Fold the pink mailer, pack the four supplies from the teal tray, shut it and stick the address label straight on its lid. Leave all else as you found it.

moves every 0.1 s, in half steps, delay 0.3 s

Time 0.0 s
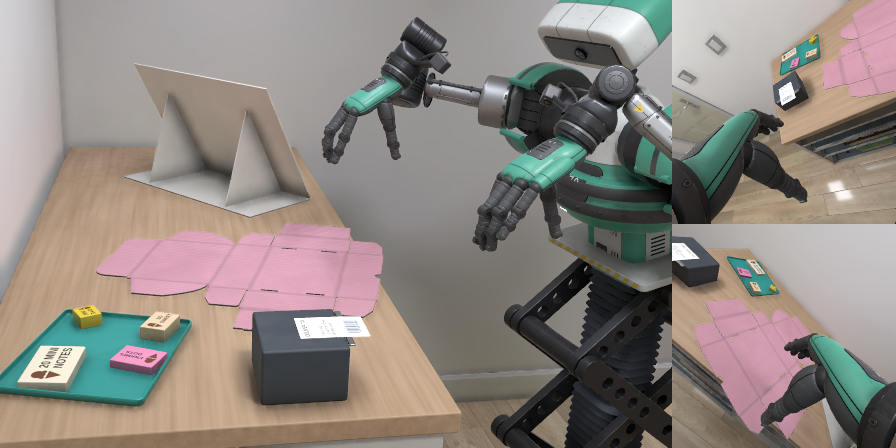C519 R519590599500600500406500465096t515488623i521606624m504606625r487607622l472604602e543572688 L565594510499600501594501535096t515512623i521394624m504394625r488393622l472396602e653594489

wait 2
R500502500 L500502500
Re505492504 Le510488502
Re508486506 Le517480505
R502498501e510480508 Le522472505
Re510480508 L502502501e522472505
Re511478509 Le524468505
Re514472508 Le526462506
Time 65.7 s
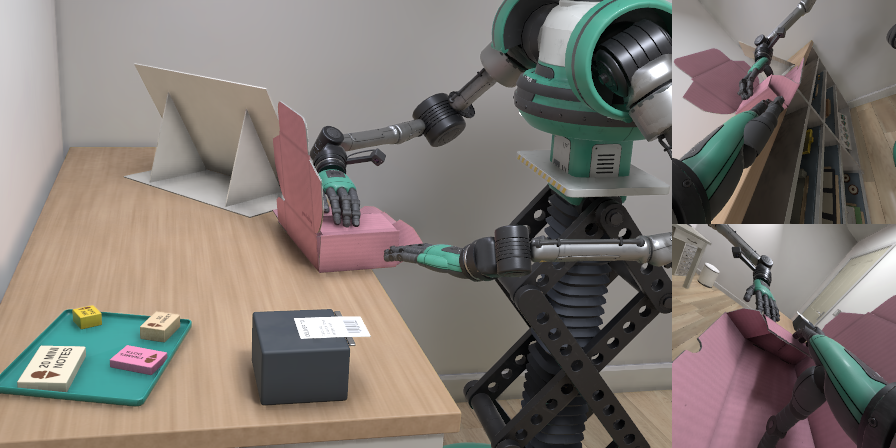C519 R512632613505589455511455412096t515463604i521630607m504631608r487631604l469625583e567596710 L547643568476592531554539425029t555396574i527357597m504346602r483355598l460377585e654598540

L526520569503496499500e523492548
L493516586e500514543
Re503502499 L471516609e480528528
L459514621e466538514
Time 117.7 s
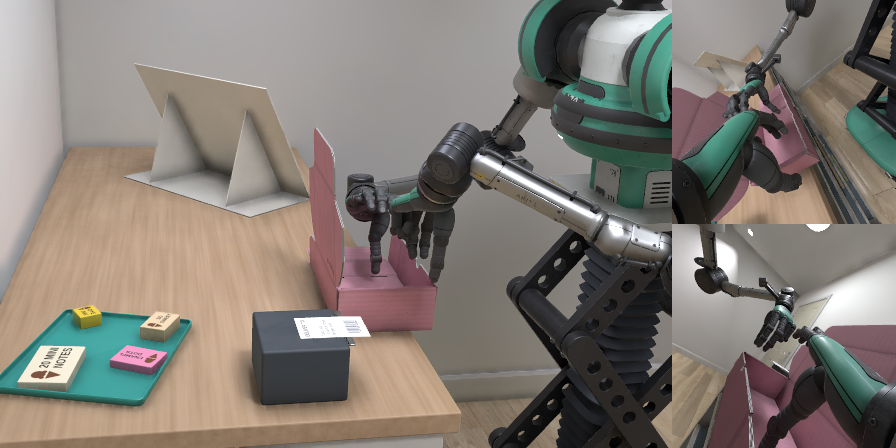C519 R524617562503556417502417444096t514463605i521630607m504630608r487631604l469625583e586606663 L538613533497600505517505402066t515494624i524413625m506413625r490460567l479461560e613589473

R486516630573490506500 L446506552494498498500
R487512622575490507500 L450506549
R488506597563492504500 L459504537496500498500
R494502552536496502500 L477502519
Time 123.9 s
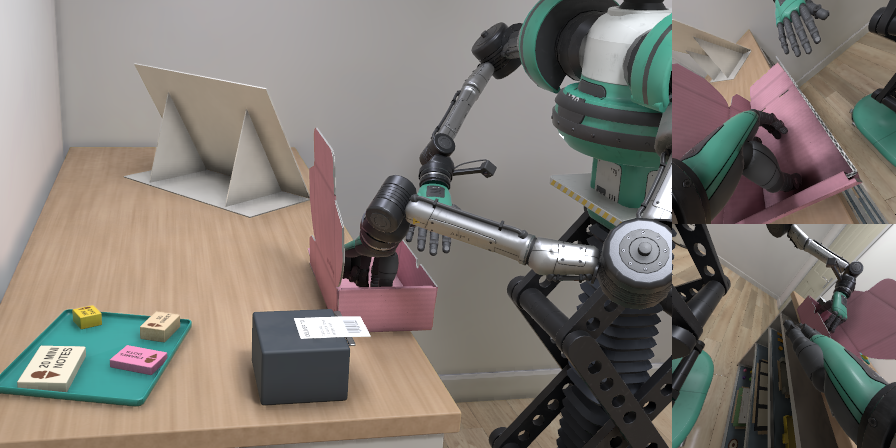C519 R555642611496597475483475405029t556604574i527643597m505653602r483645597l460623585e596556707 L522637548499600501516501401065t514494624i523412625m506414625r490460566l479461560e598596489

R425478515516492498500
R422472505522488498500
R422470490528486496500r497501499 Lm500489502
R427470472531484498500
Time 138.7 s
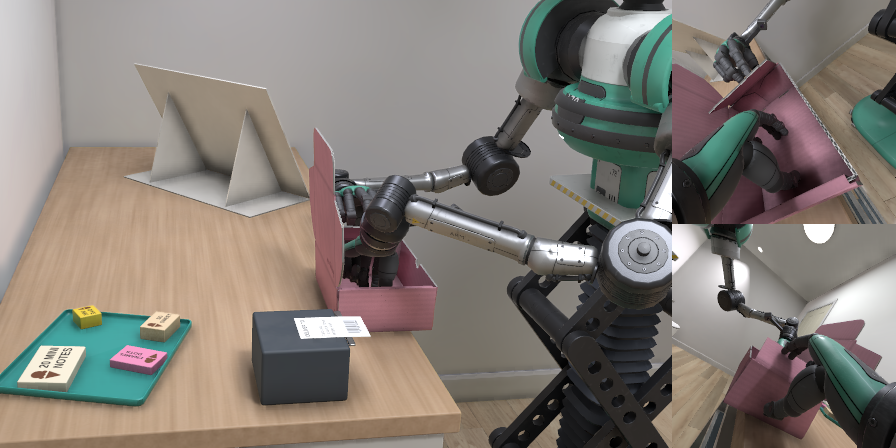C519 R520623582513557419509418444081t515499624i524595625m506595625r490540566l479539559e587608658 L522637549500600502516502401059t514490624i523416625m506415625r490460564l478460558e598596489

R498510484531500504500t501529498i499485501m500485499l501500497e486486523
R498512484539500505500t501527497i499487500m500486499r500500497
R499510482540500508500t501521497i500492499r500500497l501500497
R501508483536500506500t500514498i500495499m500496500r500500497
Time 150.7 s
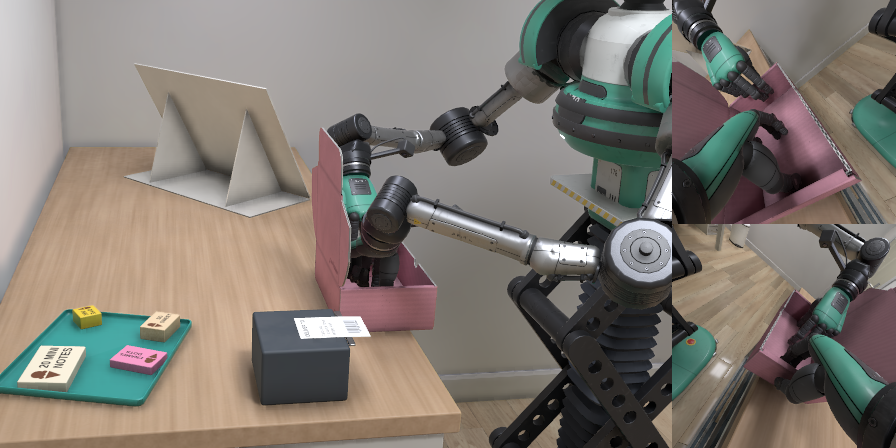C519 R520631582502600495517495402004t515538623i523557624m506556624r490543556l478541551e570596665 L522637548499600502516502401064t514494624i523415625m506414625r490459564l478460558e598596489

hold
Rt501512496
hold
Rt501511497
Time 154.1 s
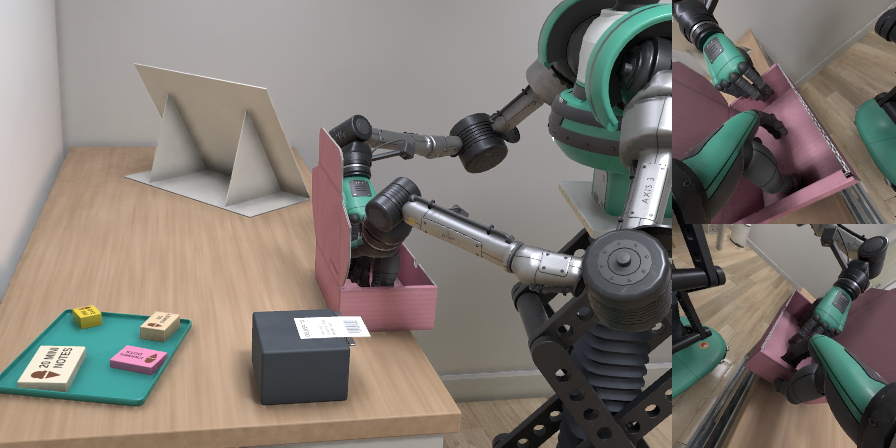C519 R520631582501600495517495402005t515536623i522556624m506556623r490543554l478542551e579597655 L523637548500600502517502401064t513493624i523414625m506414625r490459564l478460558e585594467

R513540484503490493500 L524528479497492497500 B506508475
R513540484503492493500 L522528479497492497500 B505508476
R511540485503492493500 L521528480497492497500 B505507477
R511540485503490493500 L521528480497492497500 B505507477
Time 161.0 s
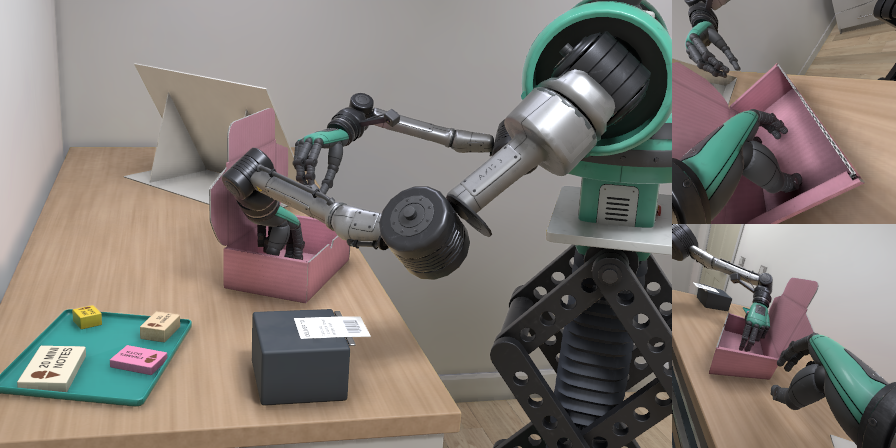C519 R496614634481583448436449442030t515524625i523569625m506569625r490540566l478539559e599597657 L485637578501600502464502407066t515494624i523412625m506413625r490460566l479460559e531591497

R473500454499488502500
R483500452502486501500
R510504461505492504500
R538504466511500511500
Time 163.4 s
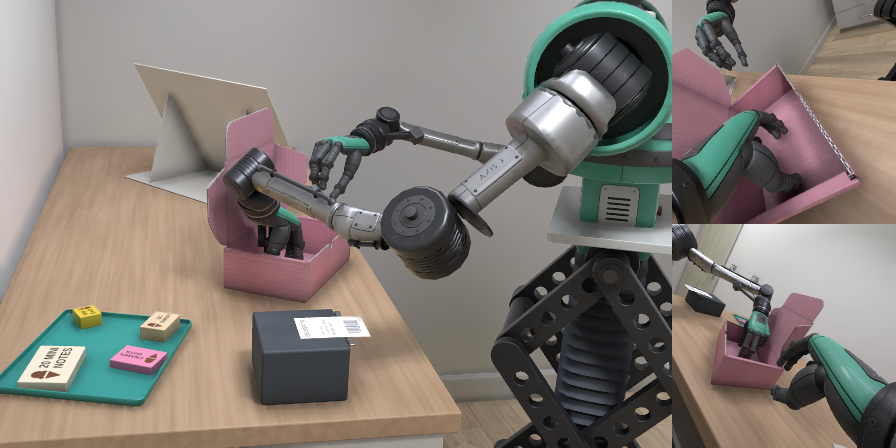C519 R503614628465578448441439447031t515524625i524569626m507570625r490540566l478540559e613602656 L485637577501600502464502407066t514494624i523412625m506413625r490460566l479460559e531592497

R533498472522530479500t500489500i500511500m500510500
R554494453532544470500t500484500i500515500m500515500e575480533 L502514496
R559490444533548468500t500487500i500513500m500513500e559486520 L498492499501500498500
R558492444533550468500e527502498 L496454500508494497500t500495500i500505500m500504501
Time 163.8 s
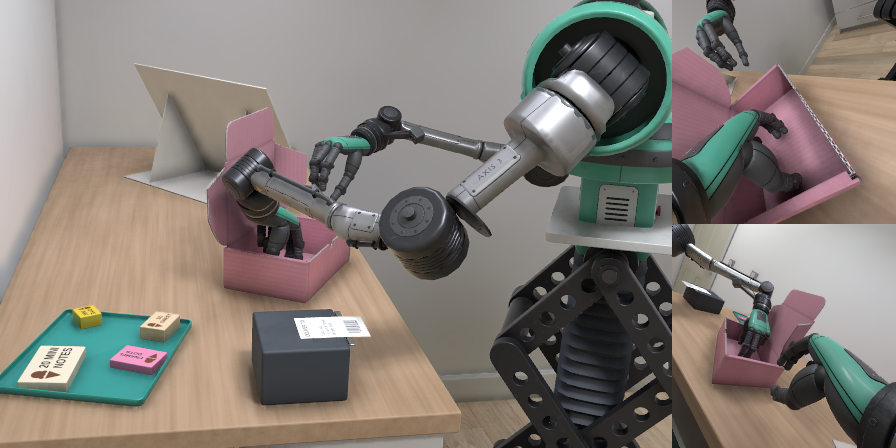C519 R504614627466581453436443448035t515522625i524572626m507572625r490540566l478540559e614602656 L485637577501600501464502407066t515494624i523412625m506413625r490460566l479460559e531591497

R556492447533552466500e494518478 L494406500518482492500t500489500i500511500m500511499
R546490462528542475500 L496392490523476490500t500489500i500512500m500511499
R525492482514524486500 L498408478526476489500t500489500i500512500m500510499
R492500471506514492500 L494440456524478488500t500491500i500505500m500512500
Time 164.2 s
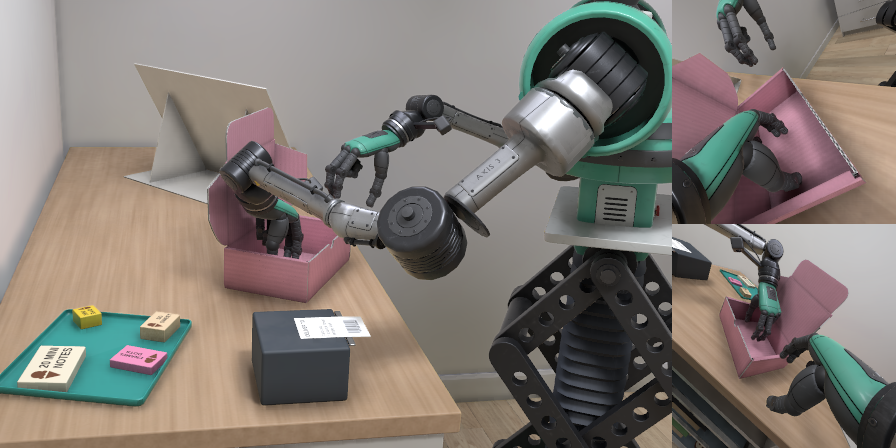C519 R517614617476596483411472463064t515508625i524586626m507587625r490540566l478540559e626600660 L484631578502600505466505406063t515491624i523415625m506411626r490460566l479460559e531591496

R461504432502518490500 L488468430524476488500t500498500i500505500
R442504394501524487500 L482488402526474489500t500497500i500504500m500505500
R434504380501526487500 L478498379529474488500t500498499i500503499
R440504398503524488500 L477500367529472486500t501488498i500506499m500504499r500500498l500500499
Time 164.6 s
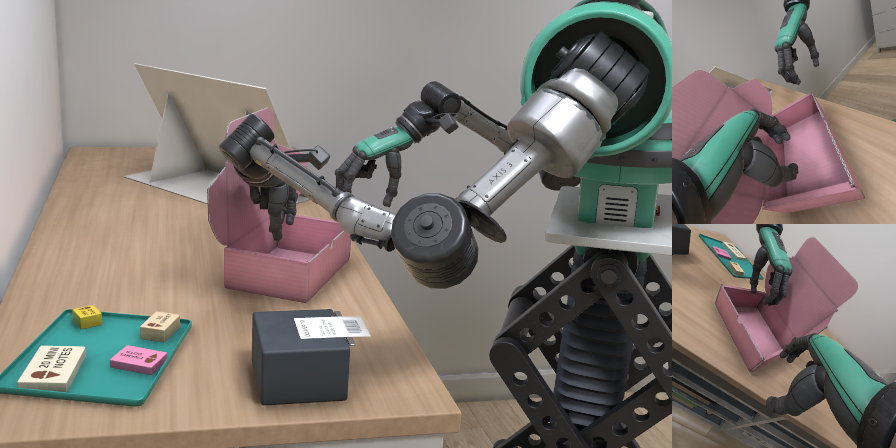C519 R521613612484599496404483477065t515507625i524587626m507587625r490540566l478540559e621604655 L484615574507598521481521404039t515480625i523427626m506424625r490460566l479460559e533591488

R446506432502520490500e417486449 L477502365530472484500t499500500i501500500m500501500r500501500l500500501
R437512470501518492500e421468487 L484502396524478488500t500494499i500503500m500504499r500500499l500500499
R417518496501520492500e414450510 L493502448t499504501i500498501m500499501r500500501l500500501
R415528506501518492500e426452506 L498502488m500499500
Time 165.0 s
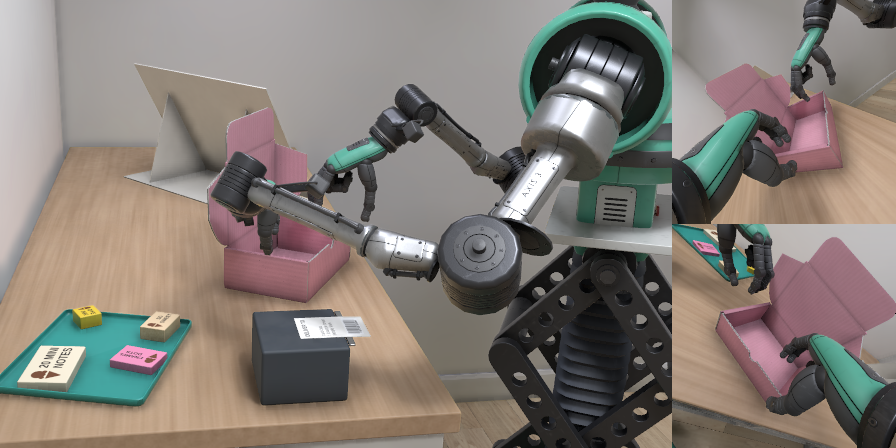C519 R508614589494600499400494495065t515507625i524587626m507587625r490540566l478540559e599608637 L479613549509590543504543410026t516472623i523432625m506431625r490460565l479460559e545592472

R436534508500512496500e457470500 L497500501498500499500
R466558503499506497500 Li500499500
R489590500
R500598500
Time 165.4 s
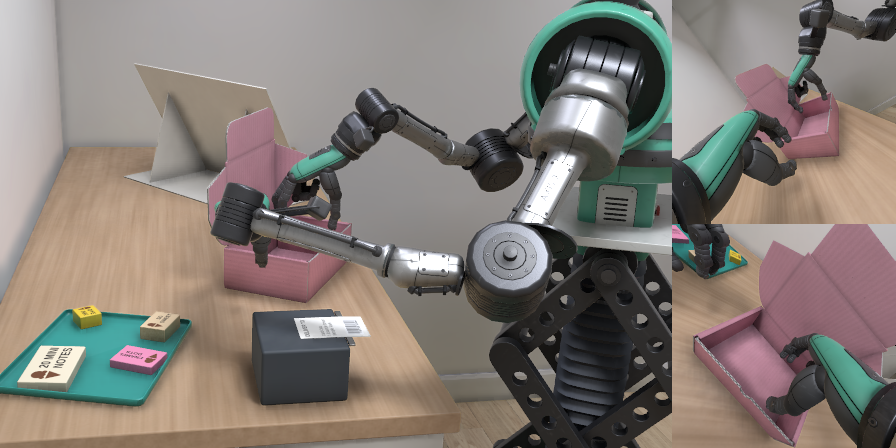C519 R493618587500600501400500507065t515507625i524587626m507587625r490540566l478540559e582600635 L478613539509586551512550414028t515475624i524431626m506431625r490460566l479461559e551592467

R504574502
R504550502
R504540500500500500500
R508544501500500496500m500501500
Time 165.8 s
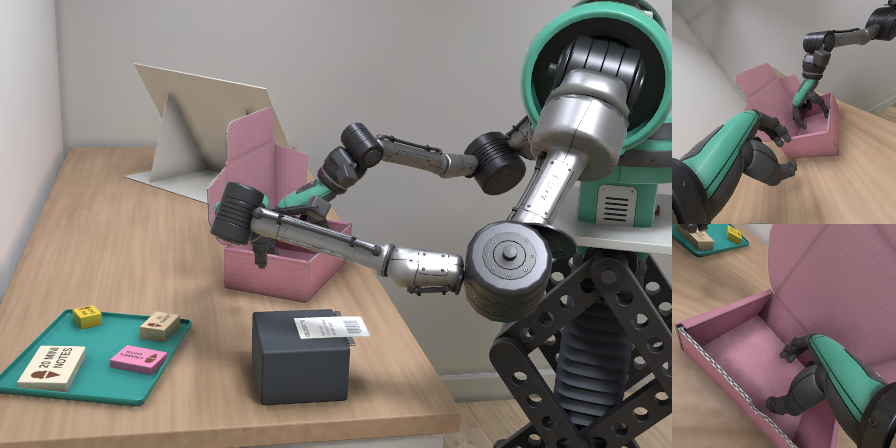C519 R490634587501600500400501509065t515507625i524587626m507587625r490540566l478540559e583601633 L478614539509586551513549414030t515475624i524431626m506430625r490460566l479461560e551592467

hold
Ri501501500
Rt501499500i501501500
Rm500501501
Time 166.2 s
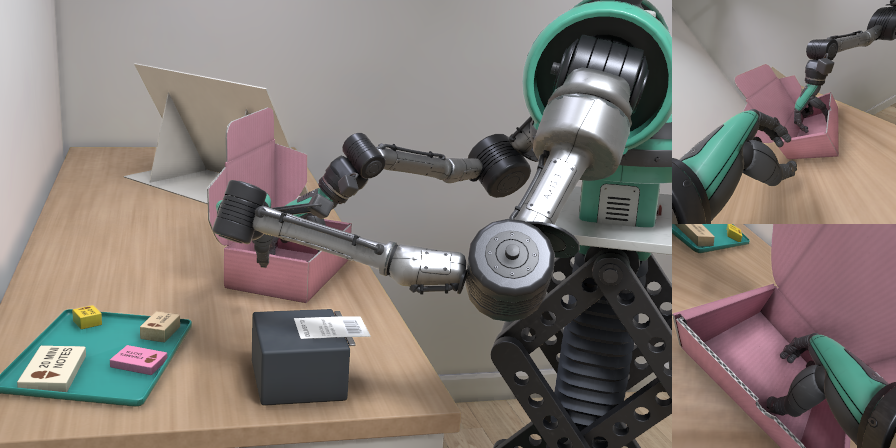C519 R490637587499600499400499509064t514507624i523586625m506587625r490540566l478540559e585602633 L478613539509586551512549414030t515475624i524431626m506430625r490460566l479461560e551592467

hold
Ri502502500
L493502501
Rt502500501i502502500m500501502 L490504503
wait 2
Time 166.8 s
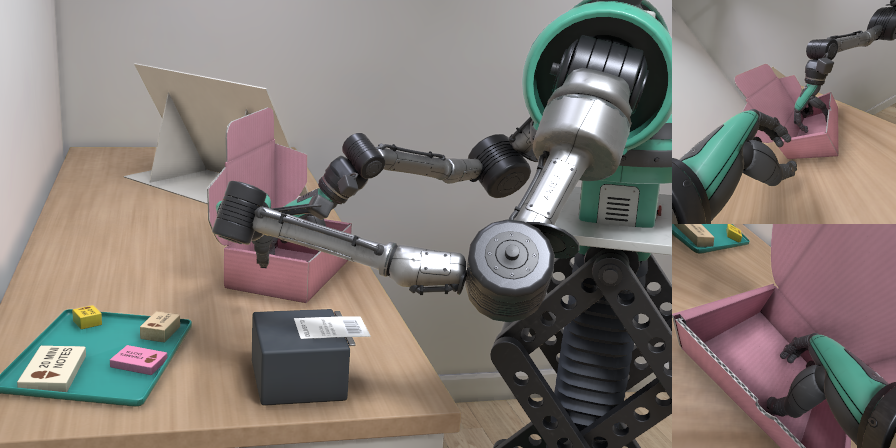C519 R490637587499600499400499510065t514507624i523586625m506586625r490540566l478540559e585602633 L478613539509586551512549414030t515475624i524431626m506430625r490460566l479461560e551592467

Rm500502502
Ri500502501 L496502500
Rt503500501
R507540503m501502502
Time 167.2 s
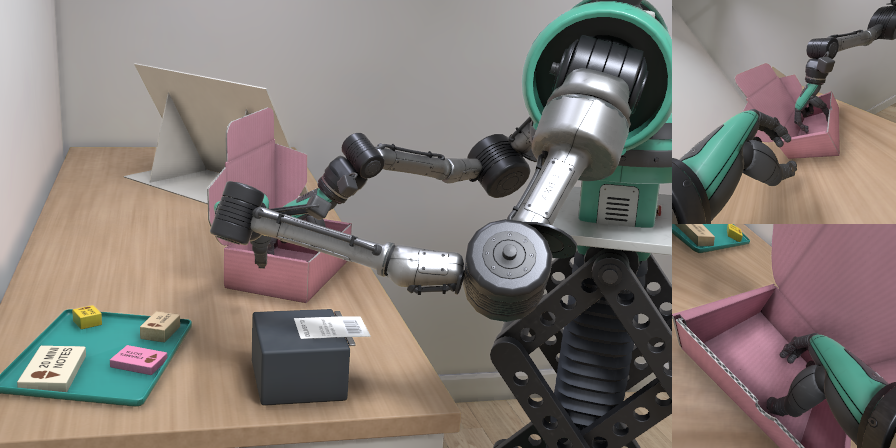C519 R490637587499600499400500509065t514507624i524587625m506586625r490540566l478540559e584602633 L478614539509586551512549414030t515475624i524431626m506430625r490460566l479461560e550592468

R503538503
R502536505i500501500m501502502
R503536503t502501500i500502500m501501501
Rt501507500i499500500m500498500r500500499l501500499
Rt501513499i499497499m500496499r500500497l501500497
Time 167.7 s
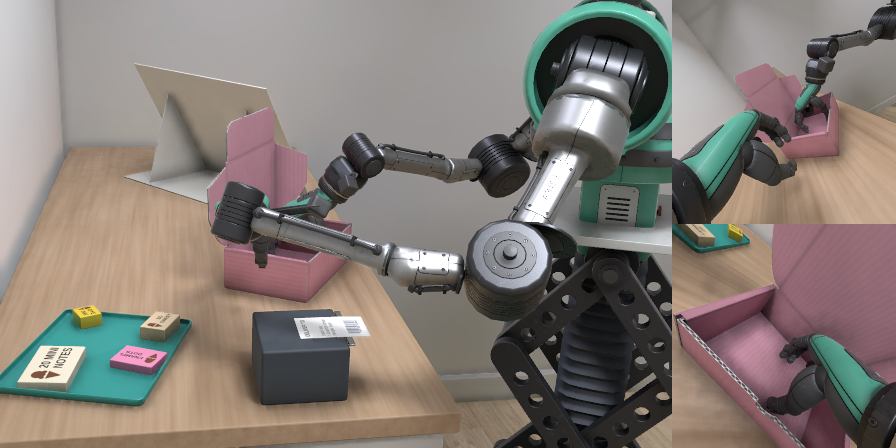C519 R490636587499600499400499509065t514507625i524587626m506586625r490540566l478540559e584602633 L478614539509586551512549414030t515475624i524431626m506430625r490460566l479461560e550592468

hold
Rt501510500m500497500r500500497 L483504499503500499500
Rt502507500m500500501r500500497l500500498 L450506497507498492500
Rt502506501i500497501l500500498 L416508498512496487500
Rt502504501i500498501m500501501r500501497 L402508507513496484500
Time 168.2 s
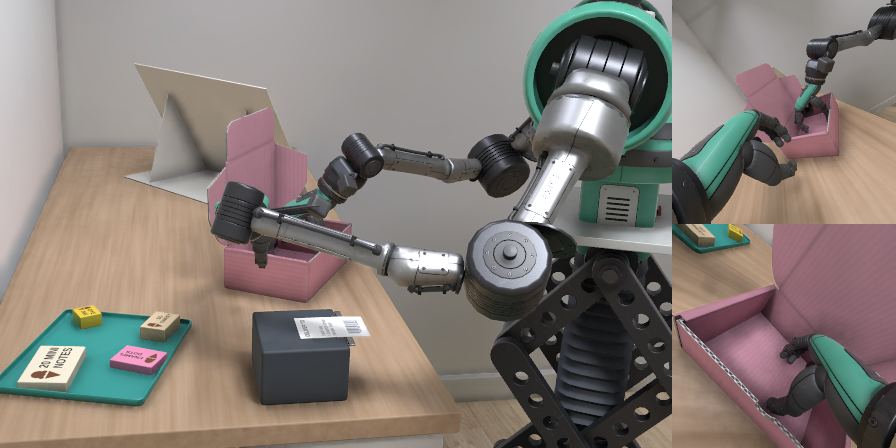C519 R490637587499600499400499509064t514506624i524586625m506584625r490540564l479540557e584602633 L478614539509586551512549414030t515475624i524431626m506430625r490460566l479461560e550592468

Rr500501499l500501499 L407508516512496486500
Rt502503500r500501500l500500501 L417504522510496487500
Rm500503501r500500502 L424504521509496489500
Ri500500501l500499502 L440502525508498490500
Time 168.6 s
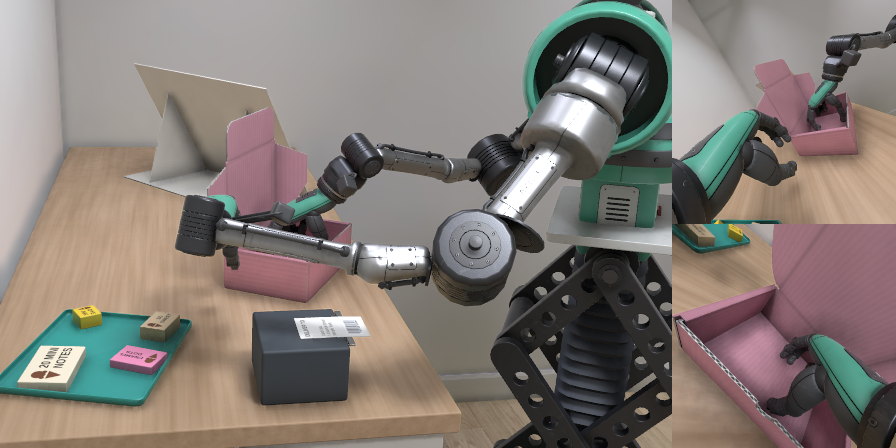C519 R489637587500600499400500509064t514506624i524586625m506583625r490540561l479540555e584602633 L465614539514581557518554418030t515475624i524431626m506430625r490460566l479461560e539591477

Rr500500502l500500502 L470504535504506495500
Rt501503500r500500502 L497504544501512498500
L511504548498514499500
Rt501502500i500500499l501500501 L515506537498512499500
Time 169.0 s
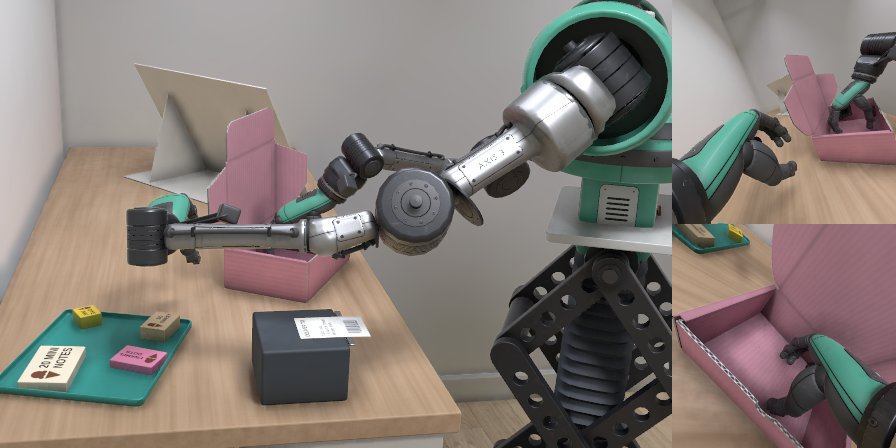C519 R489637587499600499400499509064t514506624i524586625m506583625r491541562l479540556e584602633 L451614544520575563524559423030t515475624i524431626m506430625r490460566l479461560e524581493

Rr500500501 L529508514499506502500
L544512492500500506500
L556516484499496513500
Ri500501501l500500501 L559514494500492522500e584562426
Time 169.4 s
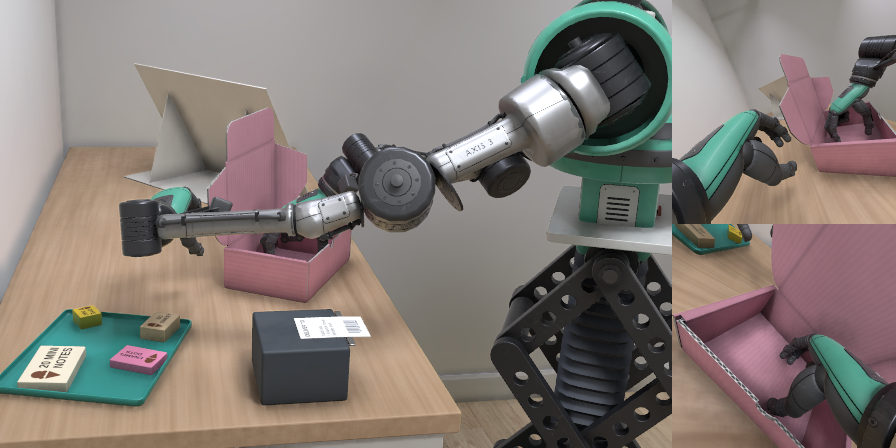C519 R490637587499600499400499509064t514506624i524586626m506584625r491541563l478540557e585602633 L453614553526575561517559421030t515475624i524431626m506430625r490460566l479460560e521579499

L556512510499484528500
L552506526500478532500i501502499
L543496542499474530500
L533490550497470523500i501500500
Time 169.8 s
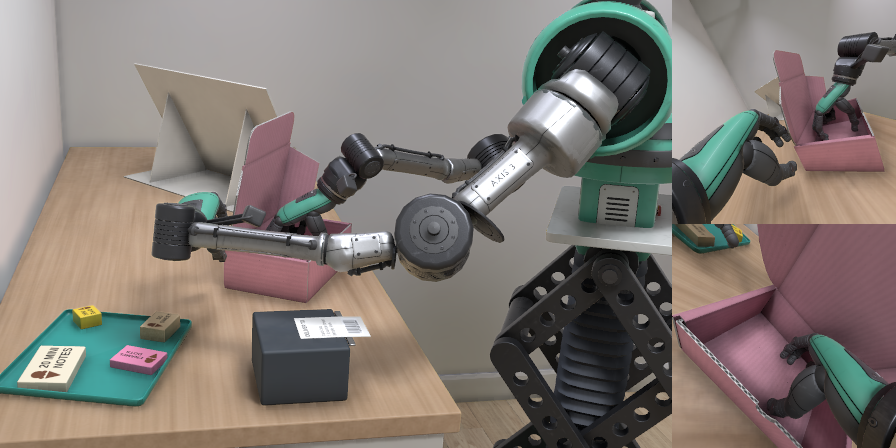C519 R489637587499600499400499509064t513505624i523586625m506583624r491541564l479540558e584602633 L463616551517577561513560421030t515475624i523429626m506430625r490460566l479460560e535592487

L524490557497464512500
L516494552500468504500i501497501
L508498533502482501500
L494502504501502498500i500499500
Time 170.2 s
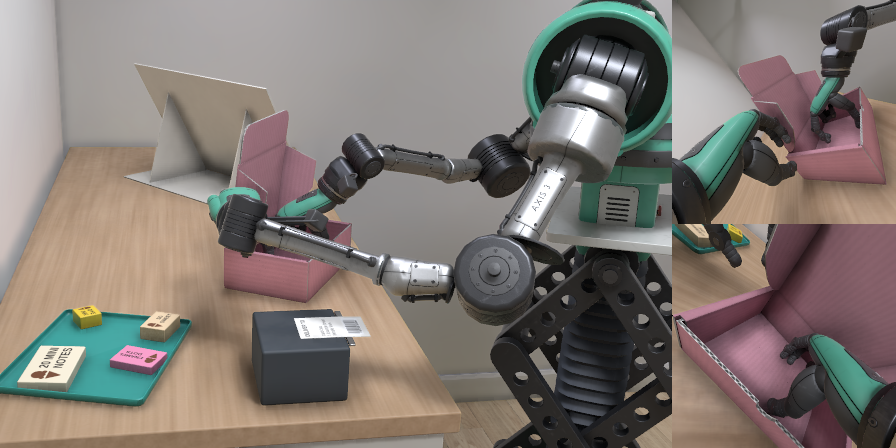C519 R489637587499600499400499509064t513506624i523586625m506583625r491541564l479540559e585602633 L471615557491579560515561422028t515475624i523433624m506430625r490460566l479460560e552600477

L474504468499524497500m501496502
L454506442500538494500m501496502
L440506435503538482500
L452494444503526477500t500505500i500495501m500496500
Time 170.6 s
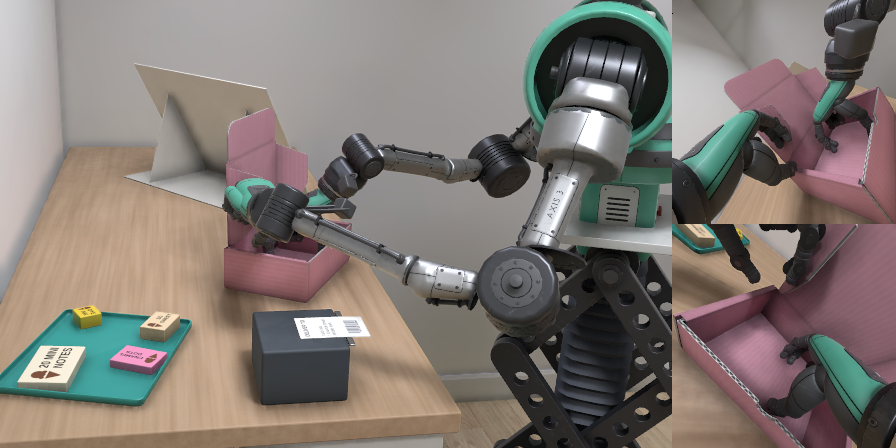C519 R490637587499600499400499509064t513506624i523586625m506584625r491541564l479540559e585602633 L473614563481579559524562425028t515476624i524431625m506433624r490460566l479460560e557602476

L495464465499508487500t500510500i500490500m500491499
L535438484494492498500t500514500i500486500m500487499
L555426492490484503500e553488424
L557424493490484503500i500493500
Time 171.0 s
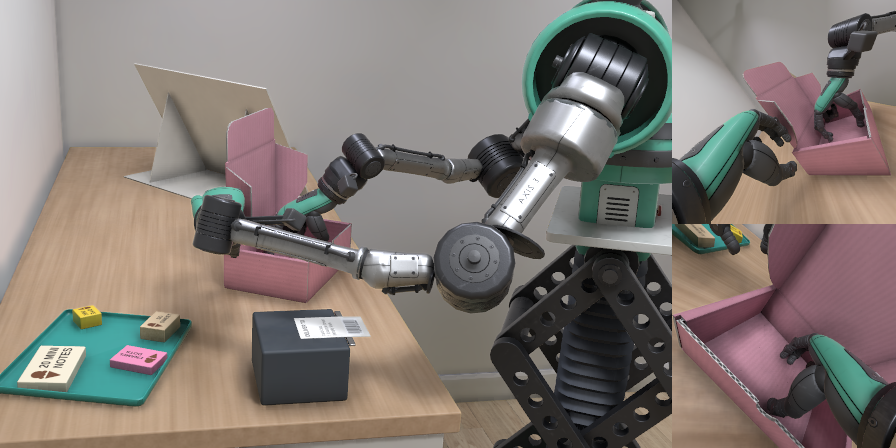C519 R489637587499600499400499509064t513505624i523586625m506583625r491541564l479540559e585602633 L466614552503578562512561422032t515476624i524430625m507429626r490460566l479460560e543595481

L551426497492486503500i500496500
L542426504494486504500i500499500
L526426515492484503500
L508426527492484503500
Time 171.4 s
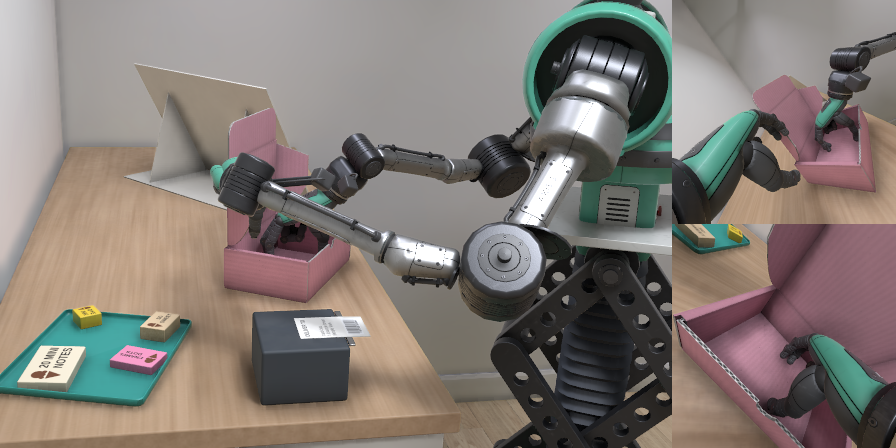C519 R490637587499600499400499509064t513506624i523586625m506584625r491541564l479540559e584602633 L475600549498582558518557420058t515489624i524417625m507416625r490460566l479460560e550593468

L487426538492484503500
L474430548492486503500
L467434555494486504500
L459452563495486502500
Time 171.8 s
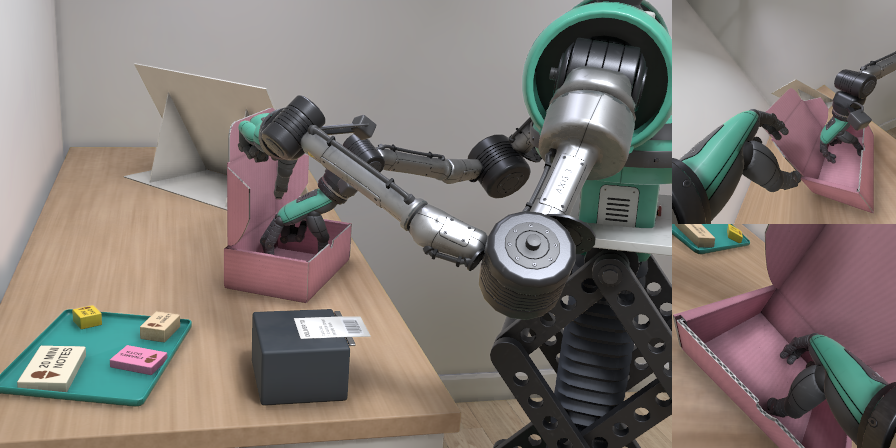C519 R490637587499600499400499509064t513506624i523586625m506584625r491541564l479540559e584602633 L482585551489584552525553419060t515490624i524415625m507416625r490460566l479460560e553586460

L446480575
L446502575
L464510550
L484508519
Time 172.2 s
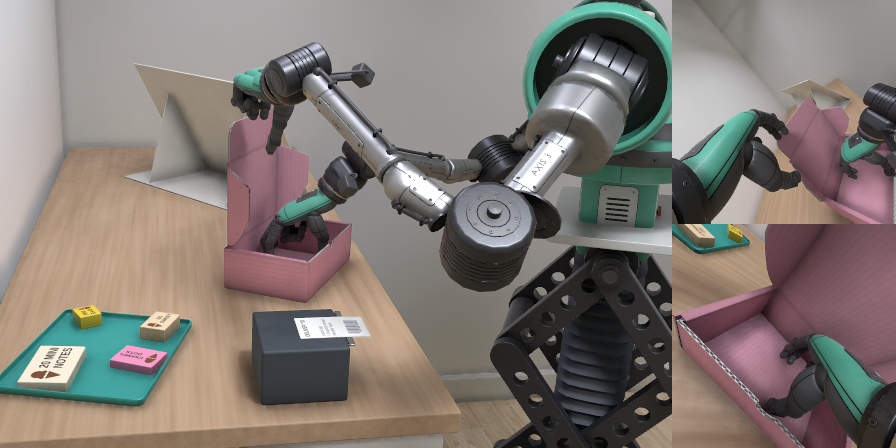C519 R490637587499600499400499509064t513506624i523586625m506584625r491541564l479540559e585602633 L476572561482587547532550419060t515490624i524415625m507416625r490460566l479460560e541580464

hold
hold
hold
hold
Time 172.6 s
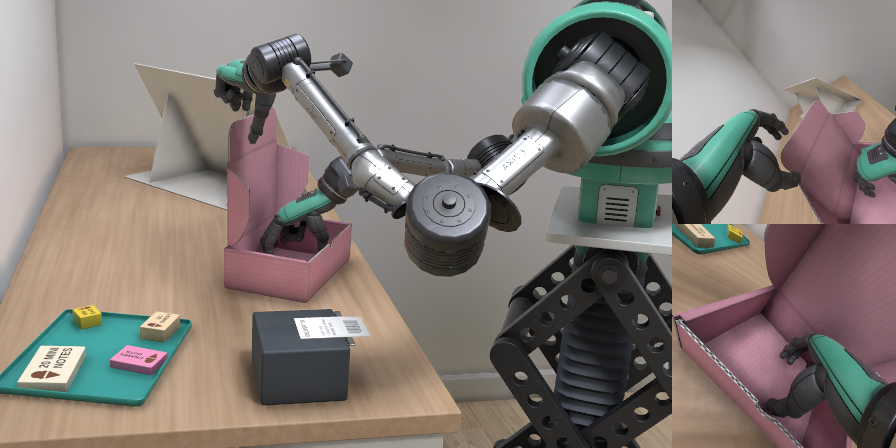C519 R489637587499600499400499509064t514505624i524586625m506583625r491541564l479540559e585602633 L470571571482587546533550420060t515490624i524415625m507416625r490460566l479460560e533581474

L495504502500500500500
L495504502
hold
hold
